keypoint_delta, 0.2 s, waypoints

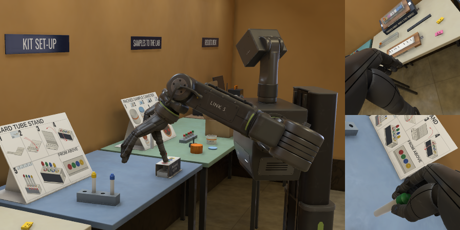R -78 387 1967, -1 100 0, -99 -1 -12, 6, tips 12 28 105, 21 46 106, 5 48 105, -8 36 47, -18 35 43. L -61 303 1158, 1 100 0, 100 -1 -5, 81, tips 12 10 103, 18 -89 104, 3 -90 105, -10 -90 102, -24 -88 86. Base. Camera 605, 0 16 99, 100 -2 0

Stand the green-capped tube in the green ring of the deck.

R541504552497499498509500504t503516495i497492497m499493497r500500500l500500500 L500500500t500500500i500501501m500500500r500501500l500500500
